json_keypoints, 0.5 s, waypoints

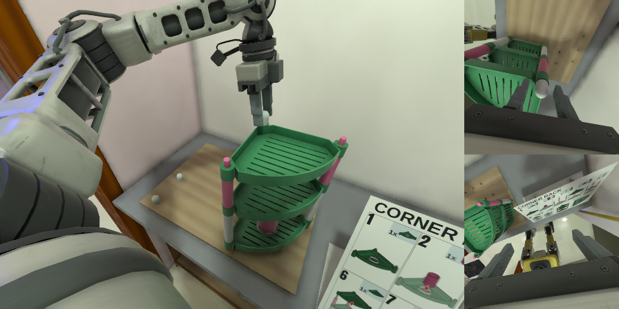R 389 -106 507, 0 0 -100, 0 -100 0, 110. L 456 256 341, 3 -19 -98, 98 18 0, 46. Base. Head 40 39. Camera 105 55 551, 59 50 -63, 64 -76 0
{"right": {"points": [389.2, -106.4, 627.1, 389.3, -41.3, 507.1, 389.2, -171.3, 507.0]}, "left": {"points": [451.7, 278.8, 459.3, 488.0, 262.3, 341.5, 423.3, 250.4, 341.5]}, "base": [0.0, 0.0, 0.000], "head": [0.700, 0.688]}

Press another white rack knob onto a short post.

{"left": {"points": [453.2, 301.7, 487.5, 488.5, 282.0, 369.8, 423.3, 273.5, 370.1]}, "base": [-0.1, 0.0, 0.000]}
